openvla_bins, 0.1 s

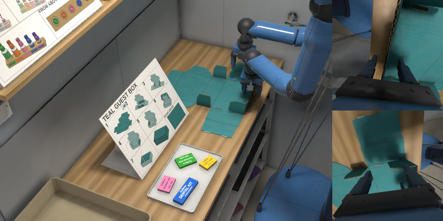R 362 -198 2052, 7 75 66, 90 25 -37, 88. L 389 -81 1992, 14 61 78, -91 -22 34, 58. Base. Camera 1309, -6 -75 -66

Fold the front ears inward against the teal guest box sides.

128 128 128 128 128 128 240 128 128 128 128 128 128 67 128 128 128
